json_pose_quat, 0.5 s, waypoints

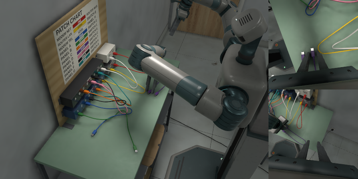R 453 -437 270, 29 8 -95, 26 -97 0, 34. L 486 -134 15, 7 24 -97, 97 -26 0, 30. Base. Camera 211 977 1054, 24 -70 -67, -94 -34 2
{"right": {"position": [0.453, -0.437, 0.270], "rotation": [0.022, -0.980, -0.127, -0.153], "gripper": 0.034}, "left": {"position": [0.486, -0.134, 0.015], "rotation": [0.077, -0.788, -0.603, -0.100], "gripper": 0.030}, "base": [0.000, 0.000, 0.000]}

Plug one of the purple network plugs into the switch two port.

{"left": {"position": [0.486, -0.134, 0.020], "gripper": 0.000}}
